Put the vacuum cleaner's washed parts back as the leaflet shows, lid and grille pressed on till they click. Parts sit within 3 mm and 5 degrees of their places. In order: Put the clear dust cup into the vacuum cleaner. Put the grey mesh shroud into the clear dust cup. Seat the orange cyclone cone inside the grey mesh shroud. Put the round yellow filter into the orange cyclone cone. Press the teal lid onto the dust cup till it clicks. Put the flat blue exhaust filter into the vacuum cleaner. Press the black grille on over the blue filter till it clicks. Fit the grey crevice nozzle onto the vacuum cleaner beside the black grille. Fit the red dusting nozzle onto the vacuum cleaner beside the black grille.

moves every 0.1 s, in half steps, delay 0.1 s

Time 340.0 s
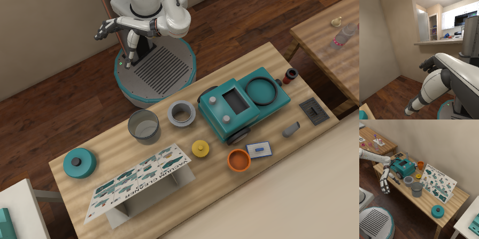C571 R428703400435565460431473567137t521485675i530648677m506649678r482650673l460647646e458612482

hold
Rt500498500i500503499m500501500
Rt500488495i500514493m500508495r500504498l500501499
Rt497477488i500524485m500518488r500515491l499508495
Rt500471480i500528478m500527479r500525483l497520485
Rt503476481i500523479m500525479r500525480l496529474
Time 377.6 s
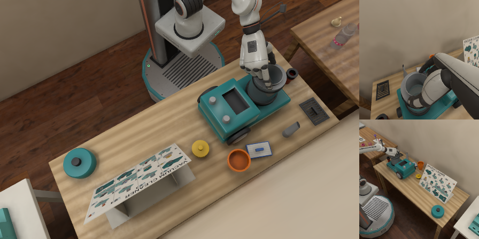C571 R587719380555582486475500403064t521509677i522626679m509562596r486558586l470557578e495648504

R476450444499500498500t500499500i500501500m500500499r500500499l500500499
R466462422t499500500i501500500m500500503r500499502l500499502
R460474409499500498500t499495500i500504500m500500505l501498503
R460482407497500497500t500494500m500500507r500499506l501498504
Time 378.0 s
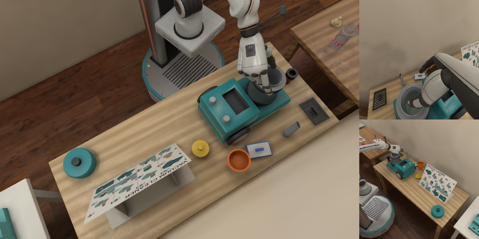C571 R581709366556582487476501403066t521507677i522627679m509562596r486558585l469557577e499648500

R459490405t500494499i499504499m500500507r500500506l501498504
R457500404497502497500i500502499m500500505r499501505
R457512406i500502499m500500503r499500503l500500503
R458524408497502497500t500499500r500500502
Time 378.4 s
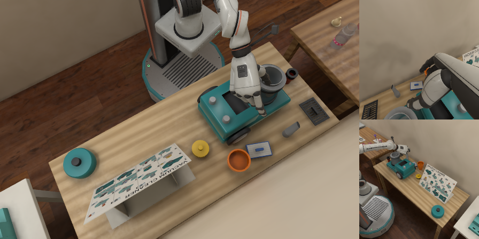C571 R572708346558581487476501403075t521501677i521632678m509561604r486557592l470555582e506647487

R460536409497502497500i500501500m500500501l500500502
R462546417497502497500r500500501
R464554423497504497500
R465564425497504497500
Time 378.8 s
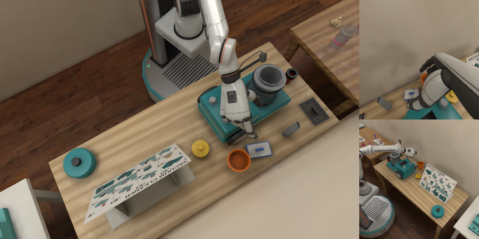C571 R564716326559579486477501403076t521500677i521633678m509561605r486557594l470555584e509650470

R467566426497502497500
R468568428497502497500
R469566434497502497500
R474560443497502497500
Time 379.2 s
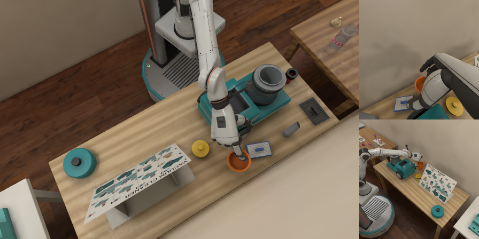C571 R557731310561578486477501403076t521500677i521633678m509561605r486557594l470555584e509656453

R478552450
R484546463
R489540476
R497532490
